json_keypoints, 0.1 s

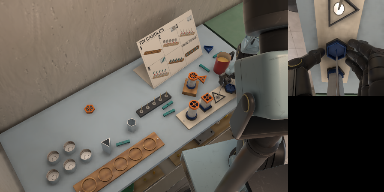R 594 -238 42, 1 1 -100, 93 38 1, 58, tips 0 -41 176, 30 39 178, 0 40 178, -30 39 178. Base. Camera -252 494 1349, 56 -14 -81, -25 -97 0
{"arm": {"points": [593.2, -238.5, 162.2, 558.1, -252.5, 41.8, 630.0, -223.0, 42.6], "thumb": [0.0, -41.3, 175.9], "index": [30.3, 39.2, 178.1], "middle": [0.0, 39.7, 178.4], "ring": [-30.3, 39.2, 178.2]}, "base": [0.0, 0.0, 0.000]}

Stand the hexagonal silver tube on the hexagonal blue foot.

{"arm": {"points": [593.7, -234.9, 190.8, 558.6, -249.0, 70.4, 630.7, -219.5, 71.2], "thumb": [0.0, -41.4, 176.0], "index": [30.3, 39.5, 178.1], "middle": [0.0, 39.4, 178.4], "ring": [-30.3, 39.3, 178.1]}, "base": [0.1, 0.0, 0.000]}
